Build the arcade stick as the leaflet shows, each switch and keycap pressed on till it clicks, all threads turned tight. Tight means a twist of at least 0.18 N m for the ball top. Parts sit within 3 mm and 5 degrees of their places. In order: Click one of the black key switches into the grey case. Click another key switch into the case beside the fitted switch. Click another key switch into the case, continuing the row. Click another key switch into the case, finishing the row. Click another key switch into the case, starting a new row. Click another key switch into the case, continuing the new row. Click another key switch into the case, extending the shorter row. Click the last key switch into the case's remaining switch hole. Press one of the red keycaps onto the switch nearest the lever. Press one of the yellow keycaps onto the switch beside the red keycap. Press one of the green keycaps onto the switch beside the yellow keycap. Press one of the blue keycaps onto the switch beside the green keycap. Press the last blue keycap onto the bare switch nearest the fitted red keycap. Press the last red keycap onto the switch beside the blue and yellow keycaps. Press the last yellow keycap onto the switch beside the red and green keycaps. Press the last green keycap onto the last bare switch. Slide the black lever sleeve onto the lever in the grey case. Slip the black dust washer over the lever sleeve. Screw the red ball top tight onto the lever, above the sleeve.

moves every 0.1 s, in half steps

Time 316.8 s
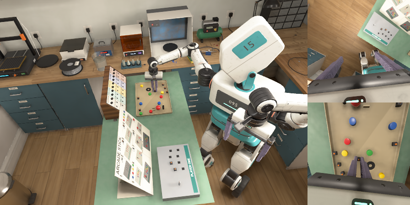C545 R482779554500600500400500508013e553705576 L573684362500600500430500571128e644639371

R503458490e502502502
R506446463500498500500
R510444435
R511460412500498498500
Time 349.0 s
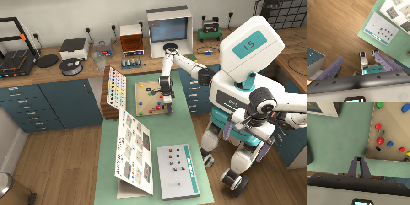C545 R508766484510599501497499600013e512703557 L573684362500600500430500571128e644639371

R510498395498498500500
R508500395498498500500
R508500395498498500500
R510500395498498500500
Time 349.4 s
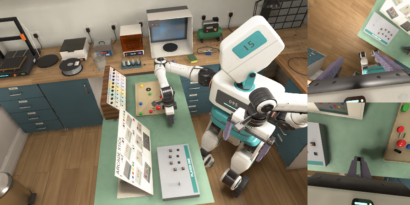C545 R510765464510599501496499600013e494706534 L573684362500600500430500571128e644639371

R510500395498498500500e455500390
R508500395498498500500
R508498395498498500500
R510500395498498500500
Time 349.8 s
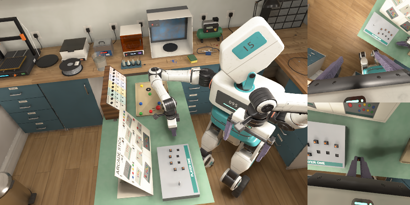C545 R512765437511599502494499600013e486706509 L572684362500600500430500571128e644640371

R508500395498498500500
R508500395
R508500395498498502500
R508500395498496502500
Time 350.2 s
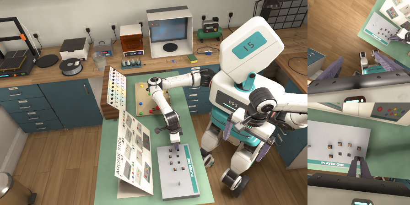C545 R514765417511599502493499600013e487706484 L573684362500600500430500571128e644640371

R506502401
R504510423
R501514450
R500510476
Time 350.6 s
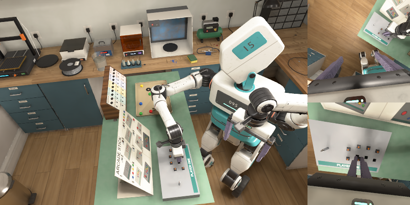C545 R516767397510599502492499600013e492707468 L573685362500600500430500571128e644640371

hold
hold
hold
R498508500
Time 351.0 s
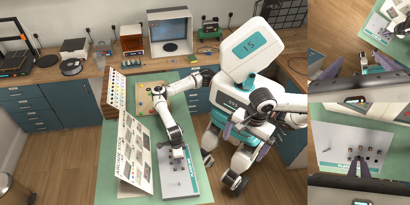C545 R516767396510599501492500600013e492707468 L573684362500600500430500571128e644640371

R498516500
R498518502
R498514500
R498510500
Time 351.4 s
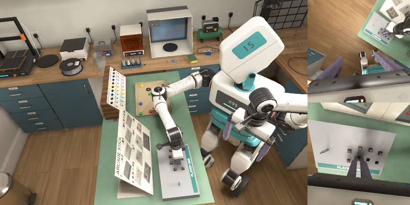C545 R516770396510599501492500600013e492708468 L573684362500600500430500571128e644640371

R496510500
R498510502500500500500
R502512504
R504514500
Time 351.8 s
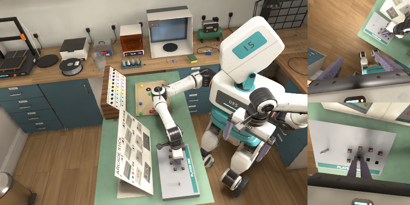C545 R516770396510599501491500600013e492709469 L573684362500600500430500571128e644640371

R504516496
R502516498
R500520500
R500510502
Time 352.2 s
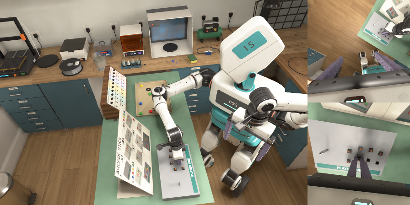C545 R516771396510599501492500600013e492709468 L573684363500600500430500571128e644640371

R498498502
R500496500
hold
hold
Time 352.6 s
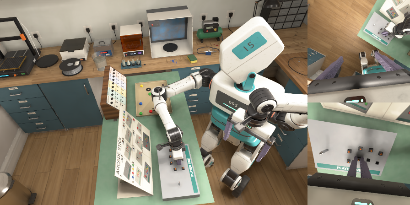C545 R516771396510599501492500600013e492709468 L573684362500600500430500571128e644640371

hold
R500496500500500500510
hold
hold
hold
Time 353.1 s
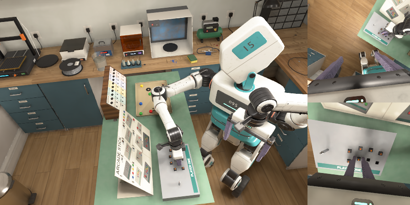C545 R516770396510599501492500600023e492709468 L573684362500600500430500571128e644640371

R498496502
R499478506
R500456516500498500505
R497448547500496500500
